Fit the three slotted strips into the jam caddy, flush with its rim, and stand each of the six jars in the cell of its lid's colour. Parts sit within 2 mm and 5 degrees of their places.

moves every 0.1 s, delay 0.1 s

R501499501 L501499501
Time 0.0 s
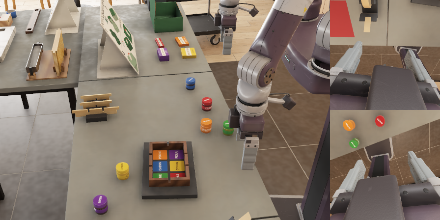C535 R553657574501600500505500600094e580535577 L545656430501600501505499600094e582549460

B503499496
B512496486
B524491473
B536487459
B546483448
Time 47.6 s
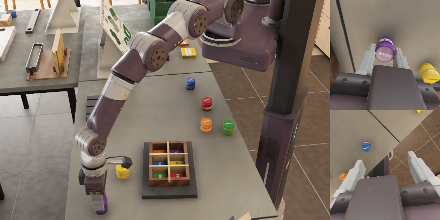C535 R528657641501600500550500587094e555536630 L448716444500600500498500600040e486612480

L501499500500500500500
L501499500
hold
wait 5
L502498501
hold
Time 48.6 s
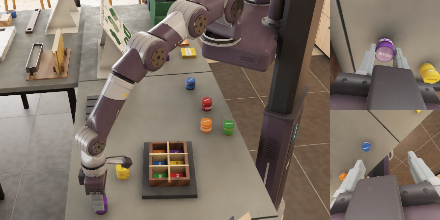C535 R528657641501600500550500587094e555536630 L448716444500600500498500600040e486612480

hold
hold
L501486501
L502472502
L507459506500498500500
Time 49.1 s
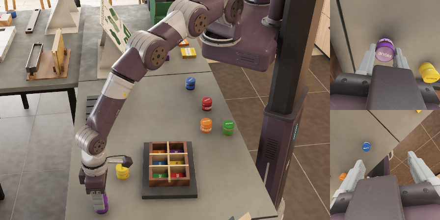C535 R528657641501600500550500587094e555536630 L449715444500600500498500600040e486609480

L515453513501495500500
L525457523501491500500
L534468532501487499500
L539482537501485499500
L541492539501484499500
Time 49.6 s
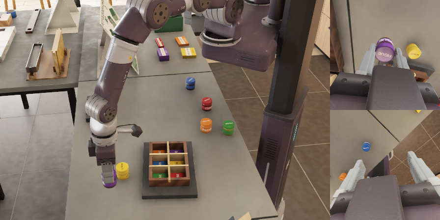C535 R528657641501600500550500587094e555536630 L458694453499600499486500599040e488581482

L543497539501484500500
L543498539501484500500
L543499540501484499500
L543499540501484499500
L542499540501484500500
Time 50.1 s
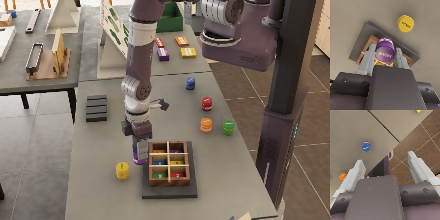C535 R528657641501600500550499587094e555536630 L477692471499600500460500592040e494568487

L542500540501484500500
L542503539501484500500
L539506537501485500500
L530509528500489500500
L520512519500493499500
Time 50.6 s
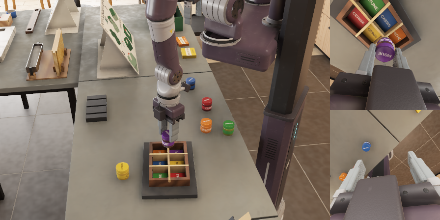C535 R528657641501600500550500587094e555536630 L501694494499600500433500574040e498567490

L511508510
L504502503500499500500
L501499501
hold
L500501501
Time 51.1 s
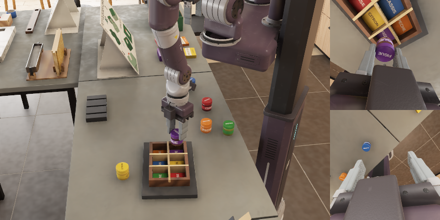C535 R528657640501600500550500587094e555536630 L507697499500600500428500570040e498572489

L500510500
L500519500
L500525500
L501525500
L501517500
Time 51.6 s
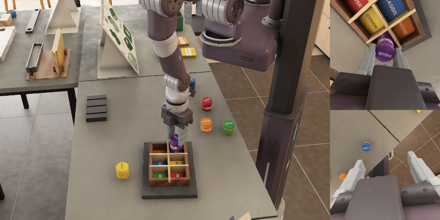C535 R528657641501600500550500587094e555536630 L506705499500600500428500570040e496580487

L501508501
L501503501
L501502501
hold
hold
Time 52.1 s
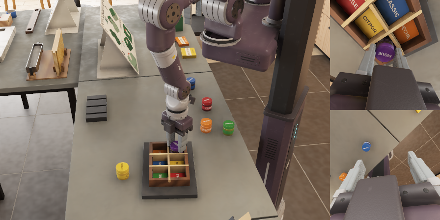C535 R528657641501600500550500587094e555536630 L506710499500600500428500570040e495586486

L500501500500500500512
hold
L501500501
hold
hold
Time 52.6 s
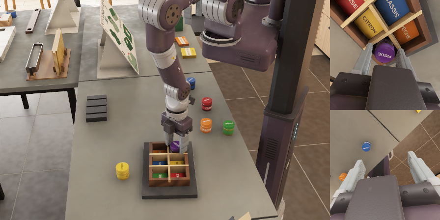C535 R528657641501600500550500587094e555536630 L506711499500600500428500570052e495586486

hold
R511500509500503500500 L501487500
R522500518500506500500 L499475502500501500500
R533500527500510500500 L494473512500507500500
R540500534500512500500 L488478522500514500512
R543499537500513500500 L484486526500518500500
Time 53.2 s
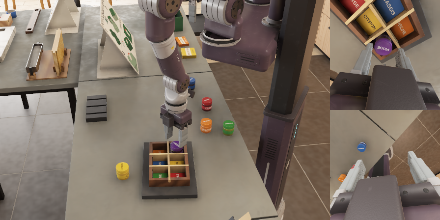C535 R534657645501600500555500583094e559535634 L505705499500600500430500571052e494578490

R544500538501514499500 L482493527500519500500
R544500537501513499500 L482498528501519500500
R543500535501513499500 L482499528501520500500
R536499529501511498500 L483500527501520501500
R527499521501508498500 L483500527501519501500
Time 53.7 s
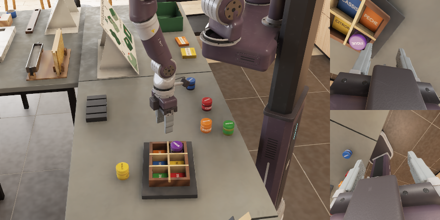C535 R558657666499600498575502566094e572534645 L496700514501600500460501591065e483574508

R515499512 L484499527501519500500
R506500504 L484499527501519500500
L486500526501519500500
L489500526500520500500
R501499500 L492499525500520501500
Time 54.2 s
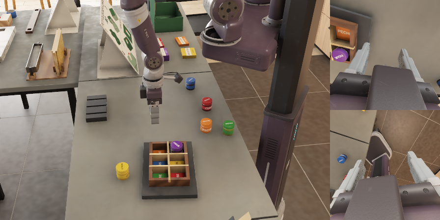C535 R565657672501600499579500561094e575535648 L487700528501600500493500600064e477573527

L494499525501519501500
L496499525501519500500
L498500525501519500500
L500500525501519500500
L502500524501519500500
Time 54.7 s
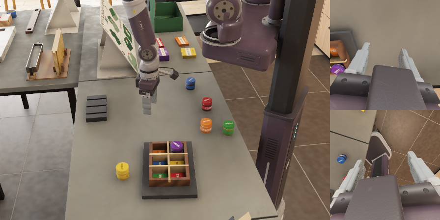C535 R565657672501600499579500561094e575535648 L484700542500600500529500596064e476573542

L504499523500519500500
L506499523500519500500
L508499523501519500500
L510500523501519500500
L512500523501519500500
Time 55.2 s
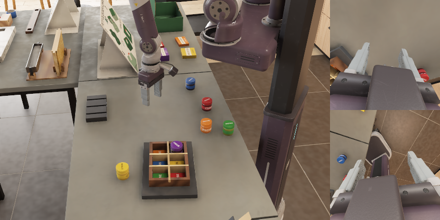C535 R565657672501600499579500561094e575535648 L486700555500600499560500580064e480573556

L514499522501518500500
L515499522500518500500
L515499522500519500500
L516499522501519500500
L516499522501519500500
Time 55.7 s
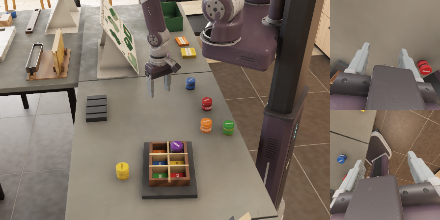C535 R565657672501600499579500561094e575535648 L492700566500600499582501557064e487573571

L516500522501519500500
L516500522501519499500
L516499522501519499500
L516499522500519500500
L516499521500518500500
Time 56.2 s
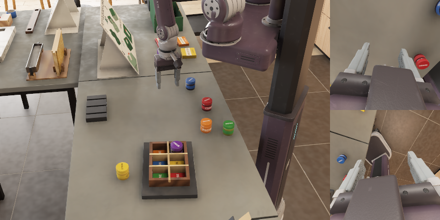C535 R565657672501600499579500561094e575535648 L501700579500600500598500522064e497573583

L516500521501518500500
L516500522501519500500
L516499522500519499500
L515499521500519499500
L515499521501519500500
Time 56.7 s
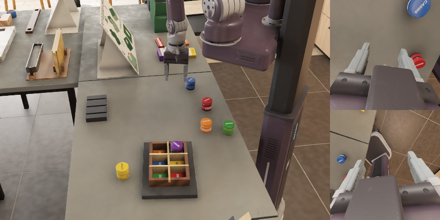C535 R565657672501600499579500561094e575535648 L509700591500600499599500487064e509573593

L515499521501518500500
L515499521500518500500
L515500522500519500500
L516501521500519499500
Re500500499 L515504522501518499500e515505513
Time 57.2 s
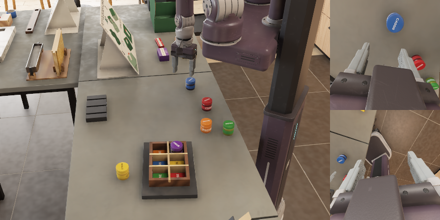C535 R565657672501600499579500561094e575535648 L518700603500600499588500453064e519573599

L514508520501517500500e514509514
Re500500499 L511513515501513500500e509514515
L507516509501509500500e506516512
L503511503e503511507
L501503499500501500500e502504503
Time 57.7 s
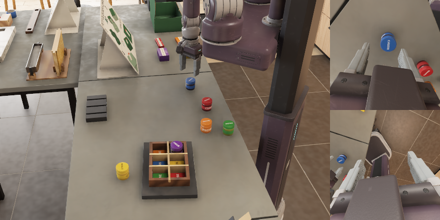C535 R565657672501600499579500561094e575535647 L524705613500600499573500431064e525579606

Le501500501
hold
hold
hold
hold
L499500498
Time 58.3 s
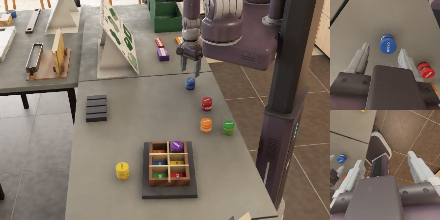C535 R565657672501600499579500561094e575535647 L524706613500600499572499431064e525580606

R500498498 L499500497
hold
hold
hold
L502506496
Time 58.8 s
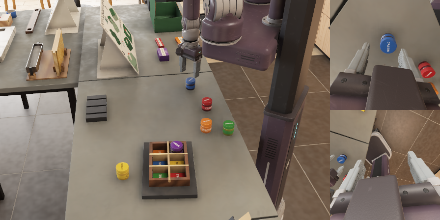C535 R565657672501600499579500561094e575535647 L524706612500600499572499431064e525580606

L503512493
L503516494
L502517495
L501513497
L500508499
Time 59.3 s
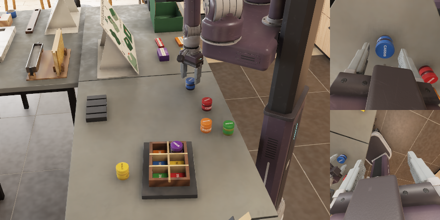C535 R565657672501600499579500561094e575535647 L525713610500600499572499431064e525586608

hold
hold
L500499499501500500460
L500500499501500500460
L500500499500500500460
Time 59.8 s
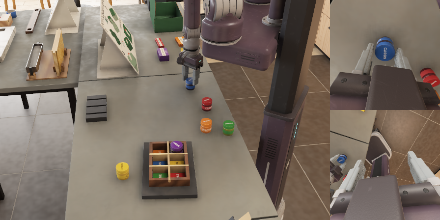C535 R565657672501600499579500561094e575535647 L525715610500600500572500431040e525588608

L500499499500500500490
L501499499500500500490
L501499499500500500490
L500499499
hold
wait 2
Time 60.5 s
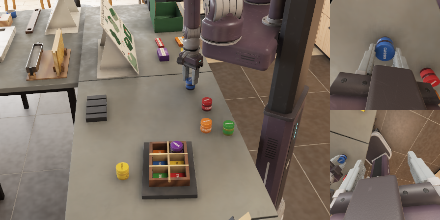C535 R565657672501600499579500561094e575535647 L525715610500600500572499431040e525588608

hold
L500494499
L500486499
L501475498
L501466498
L500459499
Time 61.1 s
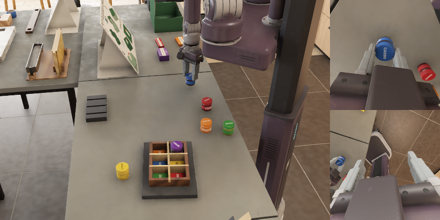C535 R565657672501600499579500561094e575535647 L525708610500600500572500431040e525583607

L500457499
L500465499
L500475499
Re500500501 L500486499e503489491
hold
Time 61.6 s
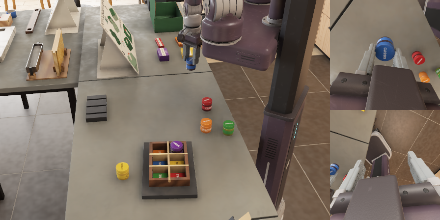C535 R565657672501600499579500561094e575535647 L525690610500600500572500431040e527565601

hold
hold
R500499498 B499499500
B492495500
B479488501
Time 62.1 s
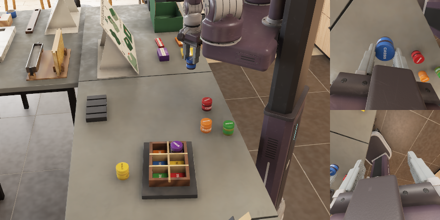C535 R565657672501600499579500561094e575534647 L525690610500600499572499431040e527564599

B469482502
B468481501
B476486501
L498500500500500500500
hold
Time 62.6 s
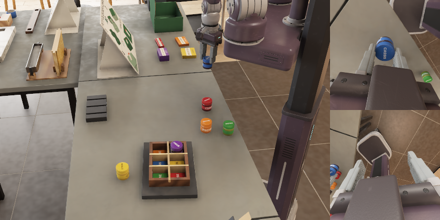C535 R584657672500600499579501561094e591534647 L543689610499600499572500431040e542564599

hold
hold
hold
hold
hold
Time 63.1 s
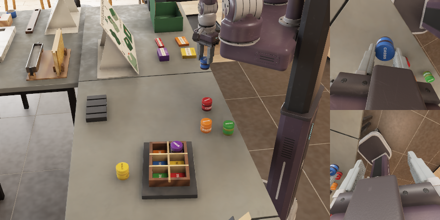C535 R579657672501600499579500561094e591534647 L539690610500600500572499431040e542564599

hold
hold
hold
L494499489500496500500
L487499478500492500500
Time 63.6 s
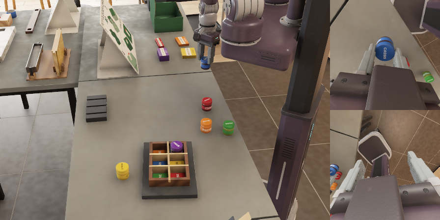C535 R580657672501600499579500561094e591534647 L540690610500600500573500431040e542564599

Re500500499 L479500466500488500500e474498493
L473501459500485500500
L470501455500483500500
L469500453500483501500
L471500453500483501500
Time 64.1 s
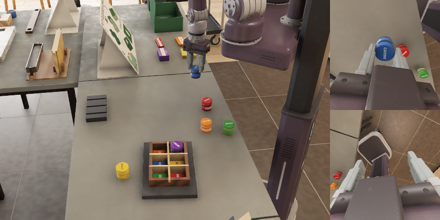C535 R580657672501600499579500561094e591535647 L529690593501600500586499449040e528563593

L472500452499482501500
L473500451499482501500
L473500451499482501500
L475501450499482501500
L476501449499482501500
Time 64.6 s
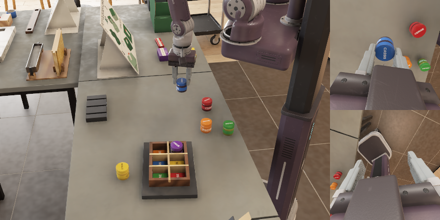C535 R580657672501600499579500561094e591535647 L512691566501600501599499483040e506564572

L478500448498482501500
L480500448498482501500
L482500448499482501500
L484500447499482500500
L486500447498481500500
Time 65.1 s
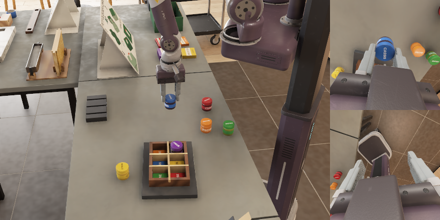C535 R580657672501600499579500561094e591535647 L501691539500600501599499516040e494565541

L488500446498481500500
L490500446499482500500
L492501446499482500500
L493501446499482500500
L493501445499482500500
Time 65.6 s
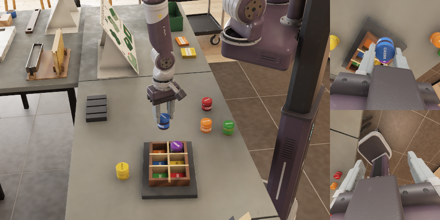C535 R580657671501600499579500561094e591535647 L496692510501600501588499548040e497565513

L494504447499482500500
L493506450499483501500
L494510461499487501500
L497512475500492501500
L499508488
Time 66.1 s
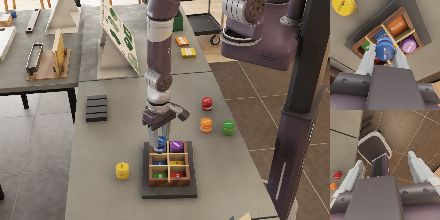C535 R580657671501600499579500561094e591535647 L493696486500600501571499570040e502570494

L500502497499499500500
hold
hold
hold
hold
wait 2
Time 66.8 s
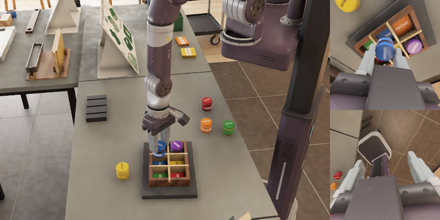C535 R580657671501600499579500561094e591535647 L492698484500600500570500572040e503572492

L501499501
hold
L501498501
hold
hold
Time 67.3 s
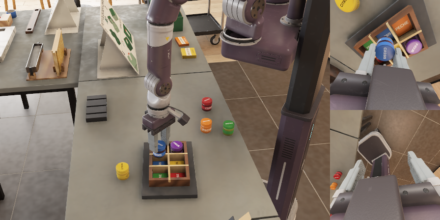C535 R580657671501600499579500561094e591535647 L492698485500600500570500572040e503572492

L502509500
L502520499
L502524499
L501523500
L501516501
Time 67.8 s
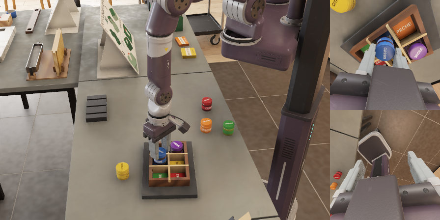C535 R580657671501600499579500561094e591535647 L493706484501600500570499572040e501579491

L501507501
L501503500
L501502500
hold
L500499500
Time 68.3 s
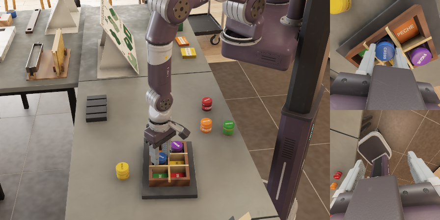C535 R580657671501600499579500561094e591535647 L493710484500600500570500572040e501584490

hold
hold
L501497500
L501496500
L500496500
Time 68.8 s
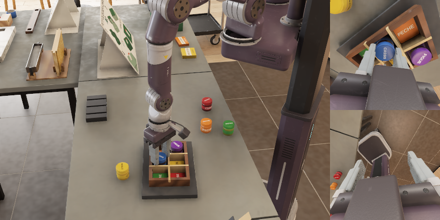C535 R580657671501600499579500561094e591535647 L493710484500600500570500572040e501584491

L500498501
L500500501
L500501501
L501501500
L501501500
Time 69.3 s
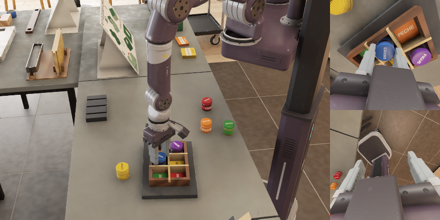C535 R580657671501600499579500561094e591535647 L492710484500600500570500572040e501584491

hold
hold
Re500500499 L501500500500500500512e496500496
hold
hold
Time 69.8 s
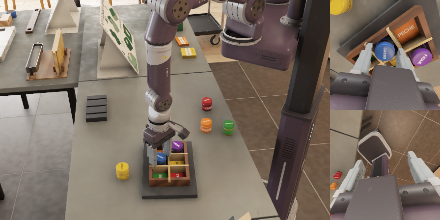C535 R580657671501600499579500561094e591535647 L493710484501600500570500572052e500584490

L500499501
hold
hold
L501499500
hold
